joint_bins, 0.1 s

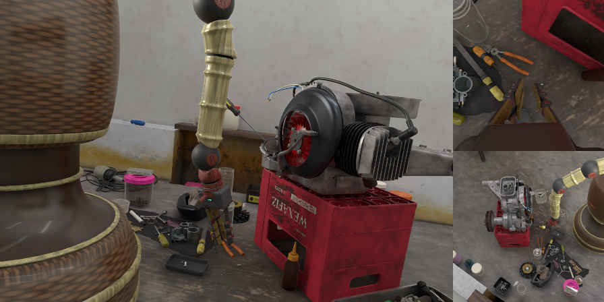R joints 21 102 12 69 -1 -23 -25, 516 -182 80, 31 -11 -94, 6 -99 14, 24. Torso joints 3. Camera -237 -807 538, 74 65 -18, 67 -74 10

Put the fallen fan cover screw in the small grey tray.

131 132 124 120 128 143 136 46 128
